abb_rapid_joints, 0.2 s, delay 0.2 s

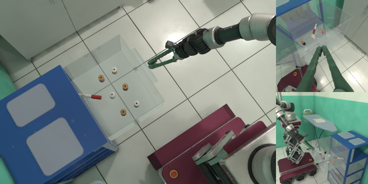R joints 123 71 36 99 -138 -15 -128, 101 -586 192, 64 -28 -72, -40 -92 0, 0. Torso joints 295. Camera 383 -282 1453, -13 -18 -98, -84 55 1
MoveAbsJ [122.6,71.3,35.7,98.6,-138.1,-14.7,-127.9], vmax, fine, tool0;
g_MoveTo 0.0;
Set_torso [294.5];

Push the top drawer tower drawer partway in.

MoveAbsJ [117.2,73.5,39.6,98.8,-135.2,-8.3,-127.9], vmax, fine, tool0;
